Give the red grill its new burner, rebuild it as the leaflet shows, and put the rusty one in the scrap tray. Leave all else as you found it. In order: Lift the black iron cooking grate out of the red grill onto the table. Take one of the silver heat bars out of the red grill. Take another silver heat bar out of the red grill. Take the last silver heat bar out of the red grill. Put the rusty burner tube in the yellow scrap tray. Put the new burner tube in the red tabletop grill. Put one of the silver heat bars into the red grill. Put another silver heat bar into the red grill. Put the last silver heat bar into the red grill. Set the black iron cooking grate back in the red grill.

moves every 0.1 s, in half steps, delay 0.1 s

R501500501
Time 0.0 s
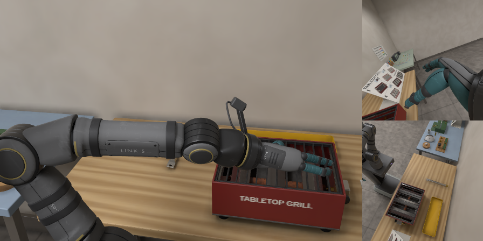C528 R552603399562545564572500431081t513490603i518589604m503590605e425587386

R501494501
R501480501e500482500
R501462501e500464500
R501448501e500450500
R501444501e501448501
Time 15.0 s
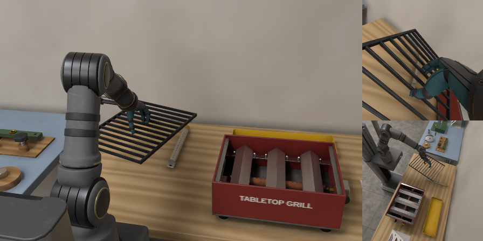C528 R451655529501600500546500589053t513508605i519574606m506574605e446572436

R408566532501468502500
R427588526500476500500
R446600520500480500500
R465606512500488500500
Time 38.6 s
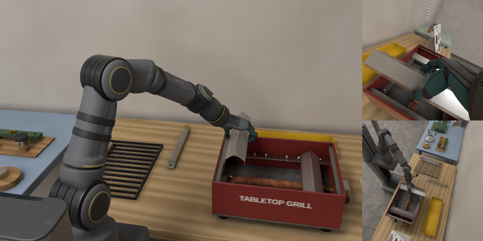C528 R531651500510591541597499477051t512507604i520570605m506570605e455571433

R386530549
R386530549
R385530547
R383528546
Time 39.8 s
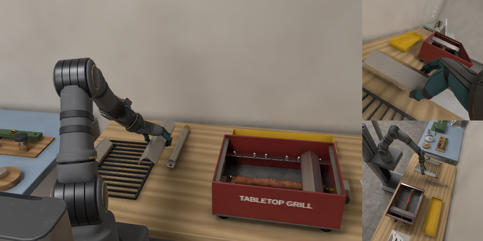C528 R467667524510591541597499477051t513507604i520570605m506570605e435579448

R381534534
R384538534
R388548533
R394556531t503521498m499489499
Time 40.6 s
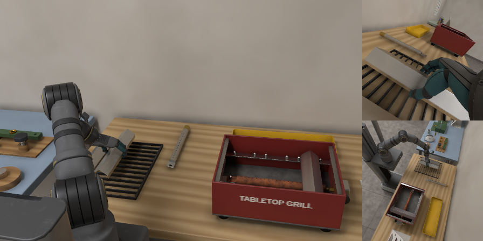C528 R430687536511591541597499476051t514506605i520570605m505570606e420601461

R498536501
R503524500t500521498m500490498
R502514499
R502504499
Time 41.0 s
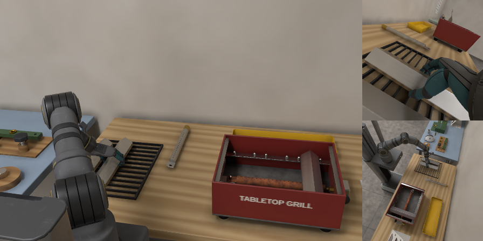C528 R429694536510591541597500477051t514506605i520570605m505570606e419605462

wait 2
Rt500511499i500495500m500495499
Rt501500500i500500501m500499500
Rt500499500i500501500m500501500
Rt500499500i500501500m500502500
Rt500499500i500502499m500502500
Rt500498500i500503500m500503500
Rt500495500i500506500m500506500
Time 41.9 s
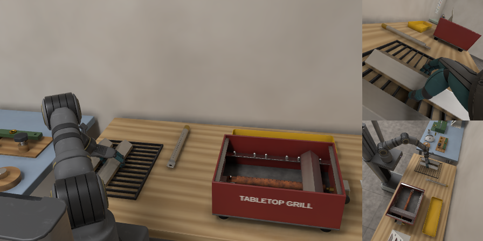C528 R429694536510591541597500477057t514504605i520573605m505573606e419605462

Rt499496500
Rt499499500i500503500
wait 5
R503500500
hold
hold
R504480499
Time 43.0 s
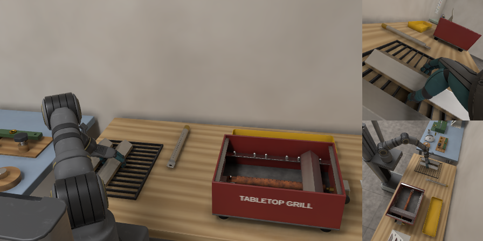C528 R429695536510591541597500477064t513501605i520578605m505578606e419605462

R503456497
R504422499
R506398498e519440476
R517382496e528430468
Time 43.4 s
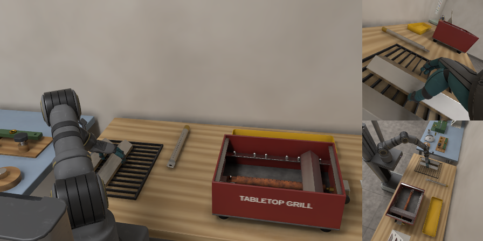C528 R429685536510591541597500477064t513501605i520578605m505578606e421598459

R533378490t500499500i500501500m500501500e533428461
R557386483e537428454
R578400477i500501500
R600422472
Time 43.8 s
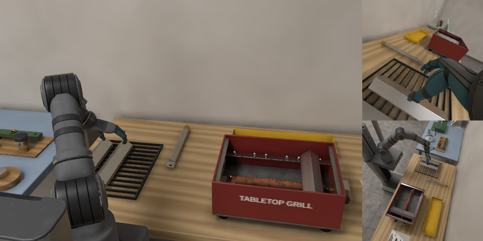C528 R436664534510590541597500477066t513500605i520578605m505578606e428584451

R614444467
R624468463
R628484461
R630496461
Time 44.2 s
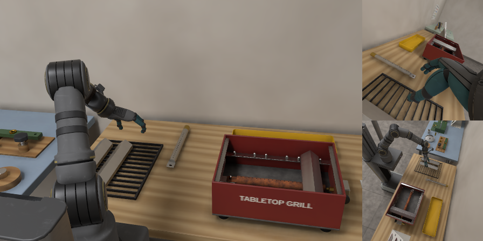C528 R456655527510591541597500477066t513500605i520579605m505579606e435575442

R629502459
R630504461
R628504461
R628504461
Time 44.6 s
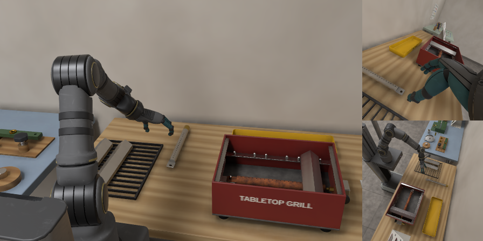C528 R479655520510591541597500477066t513500605i520579605m505579606e441572438

R628504461
R629504459
R628502458
R626504456
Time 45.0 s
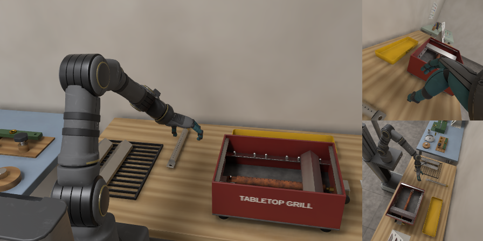C528 R503656512510591541597500477066t513500605i520579605m505579606e447572436

R626504456
R628504455
R627502454e554512498
R625504452
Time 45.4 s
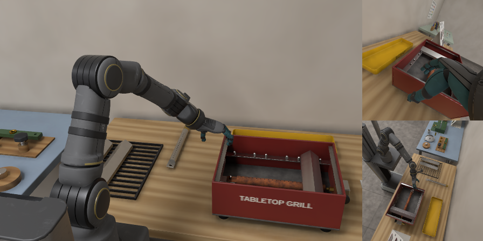C528 R525657504510591541597500477066t513500605i520579605m505579606e456573436

R625504452
R625504452
R625502452
R625504452
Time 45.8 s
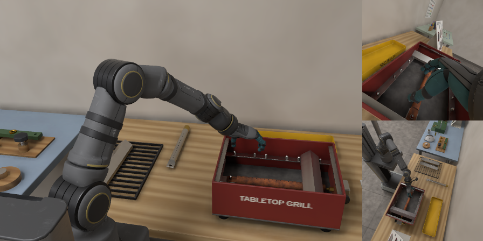C528 R548658495510591541597500477066t513500605i520579605m505579606e468578435

R625506452
R624510453
R624516453
R615526456
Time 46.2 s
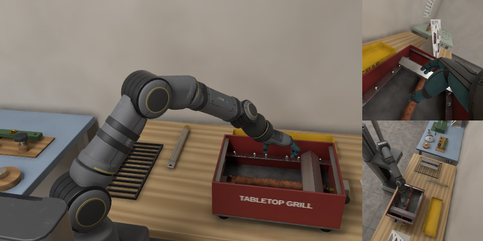C528 R571659486510591541597500477066t513500605i520579605m505579606e483586430

R603536460
R571540472
R541538486
R516526497
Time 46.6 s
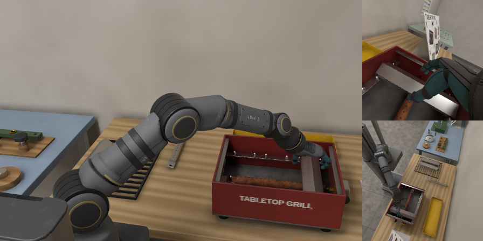C528 R588665479510591541597500477066t513500605i520579605m505579606e493598427

hold
hold
Rm500503499
hold
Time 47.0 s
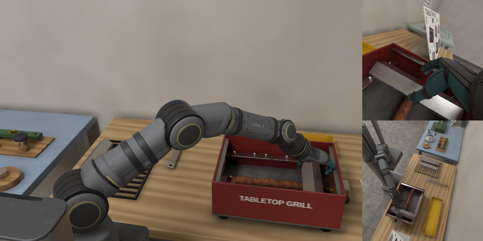C528 R589668479510591541597500477065t513500605i520579605m505577605e494599428

hold
Rm501504500
hold
Rm501505500
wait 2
R501510502m500505500
R501522502
R503532500
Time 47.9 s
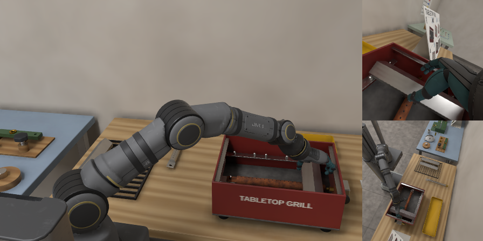C528 R589669479510591541597500477066t513500605i520579605m506578606e494599428

R504532499m500505499
R503532497500500503500
R503532497t500502500i500497500m499500499
R506532498t500505500i500495500m499496500
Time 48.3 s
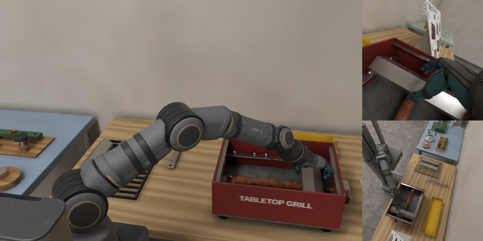C528 R588673479511591541597498477066t513500605i520578605m507578605e494601430

R506536498i500495500
Rt500504500i500495500m499495500
Rt500504500i500495500m500495500
Rt500499500i500495500m500495500
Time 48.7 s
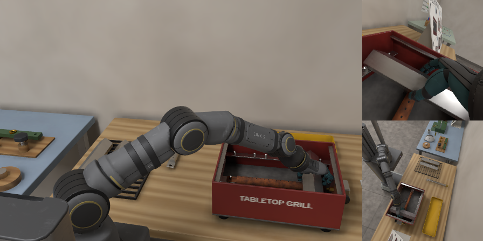C528 R589678479510591541597500477055t513504605i520572605m505572605e495604430

Rt500499500i500499500m500499500
Rt500507500i500498500m500497499
Rt501517499i500495500m500495499
Rt501522498i499491499m500491498
R500500500t501520498
Rt501521498i499489499m500489498
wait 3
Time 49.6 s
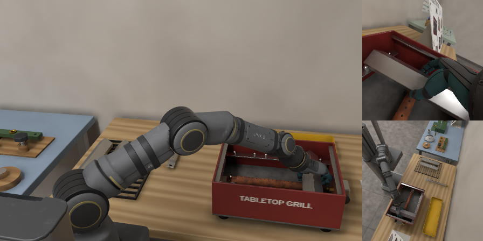C528 R589678479509591541597501477051t513506605i520570605m506570605e495604430

hold
R498500501
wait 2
R498482501e501490492
R498460501e497480487
R500426500e491466481
R497402500e486458481
R491384502e477450480
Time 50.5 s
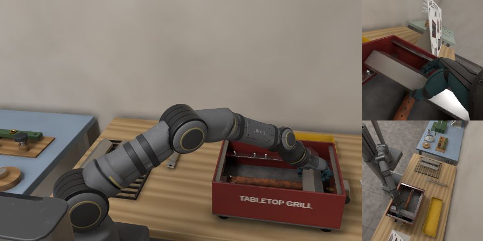C528 R589670479509591541597501477051t513506605i520569605m506569605e494599427

R475384508e470444484
R445402522e454432492
R414426532e438424501
R391458539e426426509
